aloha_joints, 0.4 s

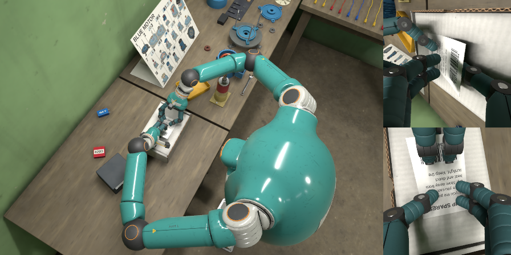R joints 61 52 -48 106 79 -66 58, 482 -75 894, 16 51 -84, 99 -4 16, 23, tips 0 -21 145, 12 20 147, -12 20 146. L joints 70 49 -60 100 95 -50 -33, 473 -11 907, 5 -70 -71, -4 71 -71, 21, tips 0 22 146, 12 -17 146, -12 -17 147. Torso joints 470. Base. Camera 124 471 2086, 19 -42 -89, -88 -48 5
[1.214, 0.848, -1.052, 1.739, 1.660, -0.873, -0.569, 0.17, 0.000, 0.022, 0.146, 0.012, -0.017, 0.146, -0.012, -0.017, 0.147, 1.059, 0.914, -0.834, 1.854, 1.378, -1.154, 1.006, 0.18, 0.000, -0.021, 0.145, 0.012, 0.020, 0.147, -0.012, 0.020, 0.146, 0.470, 0.000, 0.000, 0.000]

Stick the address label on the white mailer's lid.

[1.217, 0.849, -1.051, 1.738, 1.661, -0.874, -0.569, 0.15, 0.000, 0.018, 0.146, 0.012, -0.017, 0.146, -0.012, -0.017, 0.146, 1.056, 0.909, -0.840, 1.847, 1.371, -1.152, 1.004, 0.20, 0.000, -0.022, 0.146, 0.012, 0.020, 0.147, -0.012, 0.020, 0.147, 0.470, 0.000, 0.000, 0.000]
